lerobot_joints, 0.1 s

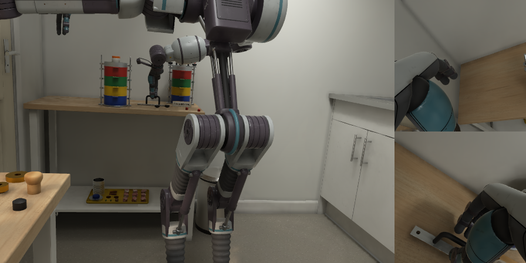R joints 108 17 -102 98 -137 82 -79, 741 96 841, 0 0 -100, 98 -20 0, 27, tips 22 33 153, 30 80 154, 6 82 154. L joints 2 80 46 120 72 -82 33, 572 548 1135, 0 0 -100, -98 -19 0, 119, tips 21 23 147, 30 -140 148, 6 -140 149. Torso joints 444. Base. Camera -1094 407 1023, 93 -30 -20, -29 -95 7
{"right_j1.pos": 108.3, "right_j2.pos": 17.4, "right_j3.pos": -102.1, "right_j4.pos": 97.7, "right_j5.pos": -137.4, "right_j6.pos": 81.9, "right_j7.pos": -79.1, "right_grip.pos": 23, "right_thumb_x.pos": 21.6, "right_thumb_y.pos": 33.5, "right_thumb_z.pos": 153.4, "right_index_x.pos": 29.7, "right_index_y.pos": 80.5, "right_index_z.pos": 154.4, "right_middle_x.pos": 5.9, "right_middle_y.pos": 82.0, "right_middle_z.pos": 154.4, "left_j1.pos": 2.5, "left_j2.pos": 80.3, "left_j3.pos": 45.6, "left_j4.pos": 120.3, "left_j5.pos": 71.8, "left_j6.pos": -81.8, "left_j7.pos": 33.3, "left_grip.pos": 100, "left_thumb_x.pos": 21.3, "left_thumb_y.pos": 23.2, "left_thumb_z.pos": 146.5, "left_index_x.pos": 30.1, "left_index_y.pos": -139.6, "left_index_z.pos": 147.6, "left_middle_x.pos": 6.0, "left_middle_y.pos": -139.9, "left_middle_z.pos": 148.8, "t1.pos": 444.1, "forward.pos": 0.0, "left.pos": 0.0, "turn_left.pos": 0.0}

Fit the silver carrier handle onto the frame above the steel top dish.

{"right_j1.pos": 108.3, "right_j2.pos": 17.4, "right_j3.pos": -102.1, "right_j4.pos": 97.7, "right_j5.pos": -137.4, "right_j6.pos": 81.9, "right_j7.pos": -79.1, "right_grip.pos": 15, "right_thumb_x.pos": 21.6, "right_thumb_y.pos": 39.5, "right_thumb_z.pos": 153.4, "right_index_x.pos": 29.7, "right_index_y.pos": 77.2, "right_index_z.pos": 154.5, "right_middle_x.pos": 5.9, "right_middle_y.pos": 77.0, "right_middle_z.pos": 154.4, "left_j1.pos": 2.5, "left_j2.pos": 80.3, "left_j3.pos": 45.6, "left_j4.pos": 120.3, "left_j5.pos": 71.8, "left_j6.pos": -81.8, "left_j7.pos": 33.3, "left_grip.pos": 100, "left_thumb_x.pos": 21.1, "left_thumb_y.pos": 23.0, "left_thumb_z.pos": 146.7, "left_index_x.pos": 30.2, "left_index_y.pos": -138.8, "left_index_z.pos": 148.0, "left_middle_x.pos": 6.0, "left_middle_y.pos": -139.9, "left_middle_z.pos": 148.7, "t1.pos": 444.2, "forward.pos": 0.0, "left.pos": 0.0, "turn_left.pos": 0.0}
